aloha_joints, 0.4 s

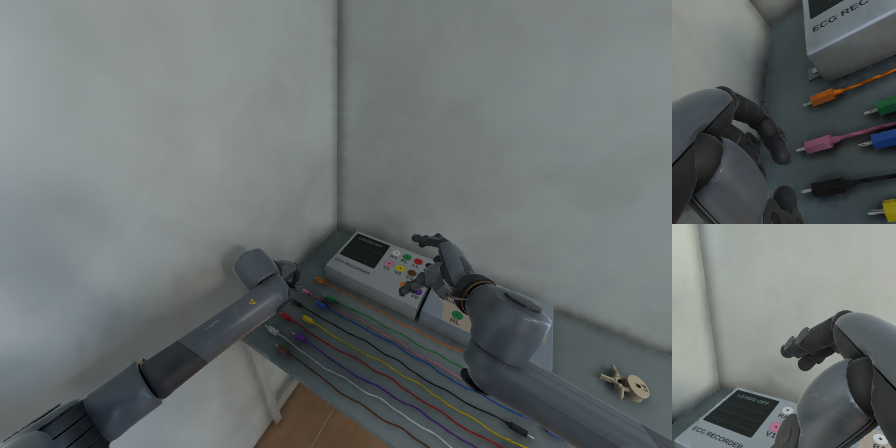R joints 5 60 -33 135 -9 -49 109, 541 -144 259, 51 53 -68, 86 -38 34, 96, tips 17 -13 122, 29 106 123, 6 107 125, -13 40 67. L joints 27 34 -41 94 21 -62 40, 632 146 52, 0 0 -100, -99 15 0, 8, tips 17 -29 107, 25 -64 109, 6 -44 75, -13 -40 67. Torso joints 619. Base. Camera 137 2 668, 80 2 -61, 3 -100 0
[0.478, 0.595, -0.717, 1.633, 0.362, -1.074, 0.697, 0.08, 0.017, -0.029, 0.107, 0.025, -0.064, 0.109, 0.006, -0.044, 0.075, -0.013, -0.040, 0.067, 0.090, 1.055, -0.576, 2.362, -0.151, -0.861, 1.911, 1.00, 0.017, -0.013, 0.122, 0.029, 0.106, 0.123, 0.006, 0.107, 0.125, -0.013, 0.040, 0.067, 0.619, 0.000, 0.000, 0.000]

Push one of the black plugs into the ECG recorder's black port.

[0.468, 0.548, -0.754, 1.540, 0.306, -0.999, 0.723, 0.08, 0.018, -0.029, 0.107, 0.025, -0.063, 0.108, 0.006, -0.044, 0.075, -0.013, -0.040, 0.067, 0.090, 1.056, -0.576, 2.363, -0.150, -0.862, 1.911, 1.00, 0.017, -0.013, 0.122, 0.029, 0.106, 0.124, 0.006, 0.107, 0.125, -0.013, 0.040, 0.067, 0.619, 0.000, 0.000, 0.000]
